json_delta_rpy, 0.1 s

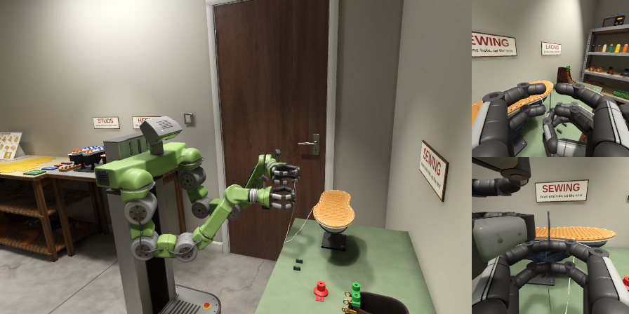R 667 15 1001, 99 14 0, 14 -99 0, 0, tips 18 -7 130, 18 5 131, -18 6 130, -18 -6 130. L 645 36 1076, 66 -75 0, -75 -66 0, 12, tips 19 14 131, 18 -14 130, -18 -14 131, -18 14 130. Base. Camera 890 -1037 1444, -40 89 -24, 92 40 -5

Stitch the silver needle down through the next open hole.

{"left": {"position": {"x": 4.3, "y": -5.2, "z": -0.4}, "rotation": {"roll": 0.0, "pitch": -0.2, "yaw": -0.2}, "grip": 0.09}}
